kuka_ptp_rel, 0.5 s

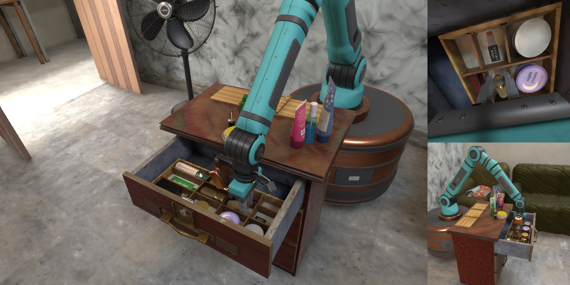R joints -11 35 103 0 42 85, 826 151 499, 0 0 -100, 96 28 0, 25. Camera 1217 555 1152, -47 -65 -59, -77 63 -8

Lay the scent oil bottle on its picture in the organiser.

PTP_REL {A1 -0.18, A2 1.24, A3 0.23, A4 -0.01, A5 -1.47, A6 0.19}
GRIP(21.2)
